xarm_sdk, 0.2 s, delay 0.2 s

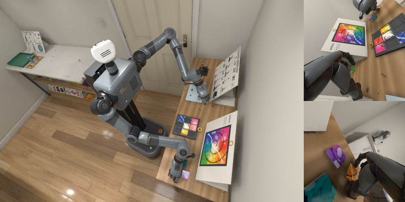R 564 -301 8, -37 -19 -91, 32 -94 6, 25, tips 17 17 108, 27 75 109, 6 44 74, -13 40 66. L 573 265 138, 29 16 -94, -65 75 -7, 36, tips 17 -10 114, 27 -82 115, 6 -44 75, -13 -41 66. Base. Camera 709 -417 1120, -42 42 -81, 85 49 -19
right.set_servo_cartesian([564.2, -301.4, 7.7, 176.0, 24.3, 17.1])
right.set_gripper_position(225)
right.move_thumb(17.2, 17.4, 107.6)
right.move_index(26.5, 74.7, 108.7)
right.move_middle(5.6, 43.9, 74.1)
right.move_ring(-13.1, 40.2, 65.8)
left.set_servo_cartesian([573.2, 264.8, 137.8, -175.6, 19.1, -137.7])
left.set_gripper_position(320)
left.move_thumb(16.7, -10.4, 113.7)
left.move_index(27.1, -82.3, 114.9)
left.move_middle(5.6, -43.7, 74.6)
left.move_ring(-13.1, -40.6, 66.3)
base.move(0.0, 0.0, 0.0)

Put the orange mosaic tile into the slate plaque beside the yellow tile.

right.set_servo_cartesian([564.2, -301.1, 18.5, 176.0, 24.4, 17.2])
right.set_gripper_position(92)
right.move_thumb(18.1, 23.6, 106.7)
right.move_index(26.5, 68.7, 107.0)
right.move_middle(5.6, 43.9, 69.8)
right.move_ring(-13.2, 40.2, 61.5)
left.set_servo_cartesian([573.1, 264.6, 137.8, -175.6, 19.1, -137.7])
left.set_gripper_position(319)
left.move_thumb(16.8, -10.8, 113.2)
left.move_index(26.8, -81.7, 114.4)
left.move_middle(5.6, -43.7, 73.9)
left.move_ring(-13.2, -40.6, 66.4)
